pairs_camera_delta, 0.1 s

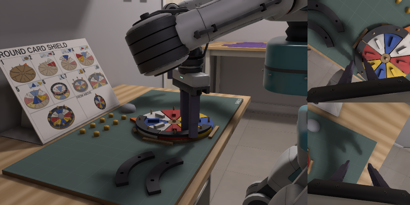R 76 -122 1275, 3 96 29, 17 -29 94, 71. L 99 77 827, 2 96 29, -34 -27 90, 37. Base. Camera 359, -2 -96 -29

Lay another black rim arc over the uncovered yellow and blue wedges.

R: position x=+0 y=+0 z=+0 | L: position x=-1 y=-19 z=-8 rotation rx=-0.1 ry=+0.0 rz=+0.0 grip=+6 | base forward=+0 left=+0 turn_left=+0.0
